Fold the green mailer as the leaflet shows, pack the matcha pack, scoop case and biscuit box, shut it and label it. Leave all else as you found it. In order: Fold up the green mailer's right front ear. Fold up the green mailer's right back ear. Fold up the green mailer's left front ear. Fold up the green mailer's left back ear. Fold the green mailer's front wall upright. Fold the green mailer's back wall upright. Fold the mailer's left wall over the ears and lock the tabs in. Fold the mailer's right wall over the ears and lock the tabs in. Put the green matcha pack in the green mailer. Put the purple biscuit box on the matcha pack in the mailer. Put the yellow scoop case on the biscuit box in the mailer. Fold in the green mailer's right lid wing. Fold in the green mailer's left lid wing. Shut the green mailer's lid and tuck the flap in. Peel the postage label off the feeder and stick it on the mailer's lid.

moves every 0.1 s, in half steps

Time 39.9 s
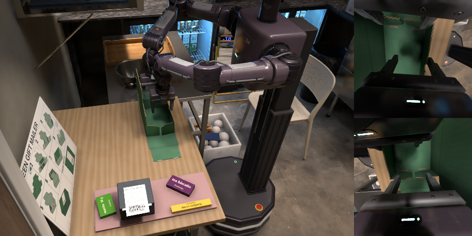C541 R477716545502599490403499476070e506624614 L489718526498599514597499524080e530629459

L508428480
L503458483
hold
hold
L500502500
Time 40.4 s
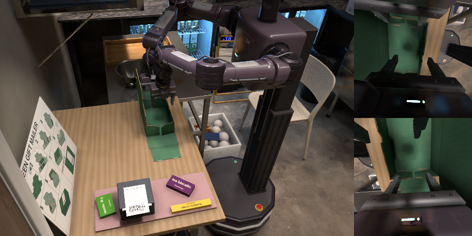C541 R477716545502599490403499476070e506624614 L490711523499599514597498524080e532623455

L500502493498500501462
L500498457493500507500
L502496417487500513500
L502494397486500515500
L501494395485498513500e533476441
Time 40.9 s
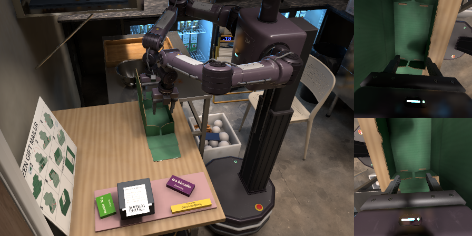C541 R477716545502599490403499476070e506624614 L490709505489599505597510524063e536621445

L502494397485498513500
L503494401486498515500
L509502402487500513500
L514512403491500511500
L518520406495500511500e556504440
